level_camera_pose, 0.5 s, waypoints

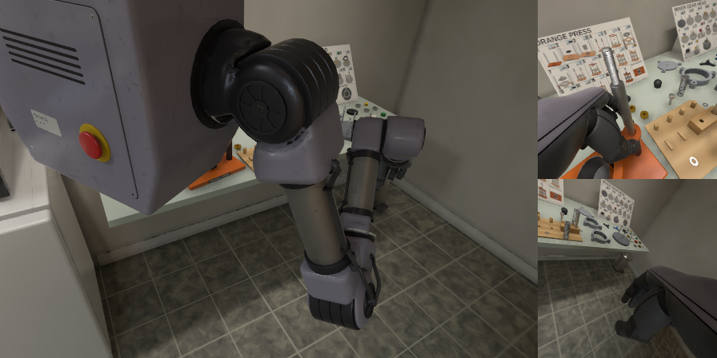R 300 485 673, -2 100 2, 41 -1 91, 31, tips 15 24 124, 22 69 125, 5 70 126, -11 40 66, -27 38 59. L -114 569 1063, 39 91 10, 38 -7 -92, 13, tips 14 -27 124, 22 -64 125, 5 -46 63, -12 -43 56, -28 -40 50. Base. Camera 1479, 3 58 81, 100 -6 0
R575621418498600502541499591031t500500500i500500500m500500500r500500500l500500500 L472642516539591510538493408013t500500500i500500500m500500500r500500500l500500500 B500500500

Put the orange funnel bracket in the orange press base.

R575621418497600502541499591031i500499500 L472643516539592510538493408000t500499500i500501500l500501501
